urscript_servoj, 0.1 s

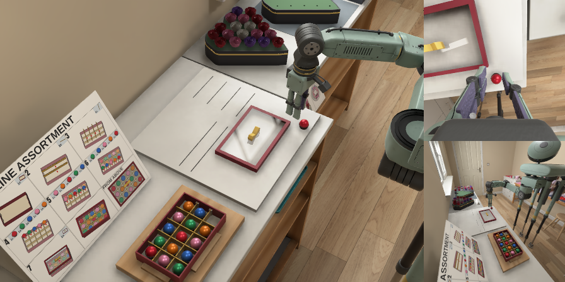R joints 91 94 -78 123 100 -98 45, 571 -188 81, 0 1 -100, -19 -98 -1, 32. Torso joints 602. Base. Camera 221 900 1183, 34 -57 -75, -86 -51 0
servoj([1.5804, 1.6341, -1.3603, 2.1550, 1.7471, -1.7094, 0.7853])
rq_move(186)
set_torso([0.602])
set_base([0.000, 0.000, 0.0000])

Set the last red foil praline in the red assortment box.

servoj([1.5881, 1.6177, -1.3860, 2.1591, 1.7141, -1.7000, 0.7762])
set_base([0.000, 0.000, -0.0001])
